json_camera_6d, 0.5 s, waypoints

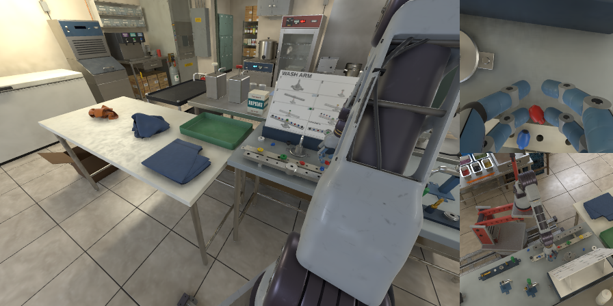R 440 24 745, 8 66 75, 94 21 -28, 12, tips 18 -14 147, 18 14 146, -18 16 148, -18 -16 148. Base. Head -31 37. Camera 1388, 0 -80 -60
{"arm": {"position": [0.440, 0.024, 0.745], "rotation": [0.337, -0.726, 0.600, 0.938, 0.206, -0.278], "gripper": 0.012, "thumb": [0.018, -0.014, 0.147], "index": [0.018, 0.014, 0.146], "middle": [-0.018, 0.016, 0.148], "ring": [-0.018, -0.016, 0.148]}, "base": [0.000, 0.000, 0.000], "head": [-0.541, 0.643]}

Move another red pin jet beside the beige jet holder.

{"arm": {"position": [0.553, 0.056, 0.703], "rotation": [0.608, -0.635, 0.476, 0.782, 0.375, -0.498], "gripper": 0.012, "thumb": [0.018, -0.014, 0.147], "index": [0.018, 0.014, 0.146], "middle": [-0.018, 0.010, 0.145], "ring": [-0.018, -0.009, 0.145]}, "base": [0.000, 0.000, 0.000], "head": [-0.541, 0.643]}
